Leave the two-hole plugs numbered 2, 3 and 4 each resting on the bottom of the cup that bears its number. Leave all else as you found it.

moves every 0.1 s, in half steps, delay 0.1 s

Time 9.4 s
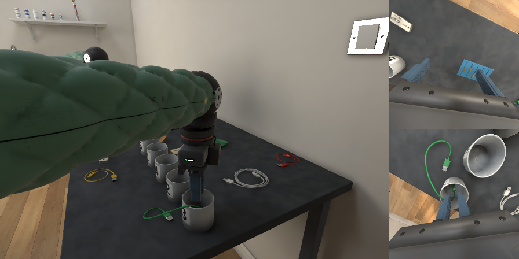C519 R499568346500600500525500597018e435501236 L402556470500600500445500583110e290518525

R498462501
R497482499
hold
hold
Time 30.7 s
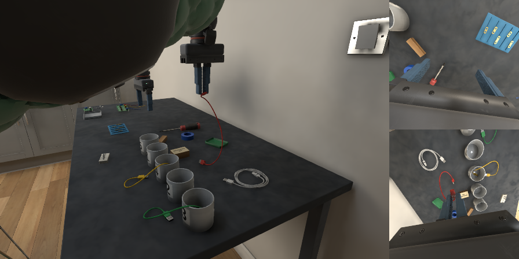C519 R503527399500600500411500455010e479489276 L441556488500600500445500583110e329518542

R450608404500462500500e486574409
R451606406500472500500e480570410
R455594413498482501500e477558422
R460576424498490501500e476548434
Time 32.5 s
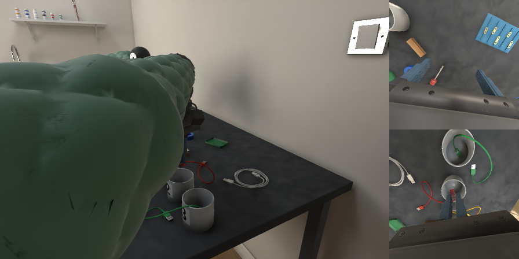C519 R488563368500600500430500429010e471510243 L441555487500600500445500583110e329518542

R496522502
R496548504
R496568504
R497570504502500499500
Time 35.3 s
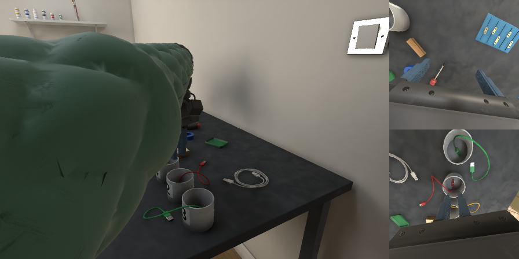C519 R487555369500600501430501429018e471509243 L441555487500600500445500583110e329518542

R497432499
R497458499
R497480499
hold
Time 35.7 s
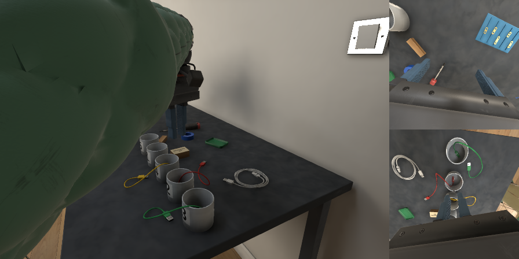C519 R487544369500600501430501429018e470504244 L441555487500600500445500583110e329518542

hold
hold
hold
hold
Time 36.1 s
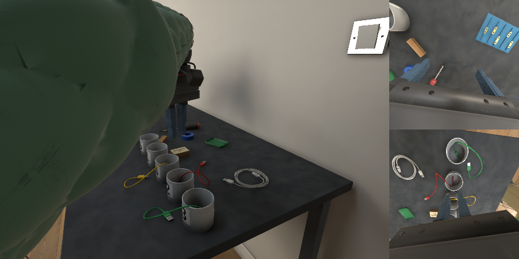C519 R487543369500600501430501429018e470504244 L441555487500600500445500583110e329518542

hold
hold
hold
hold
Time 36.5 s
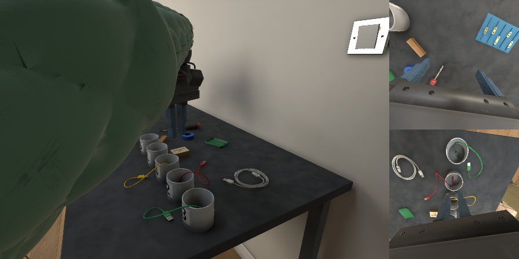C519 R487543369500600501430501429018e470504244 L441555487500600500445500583110e329518542

done
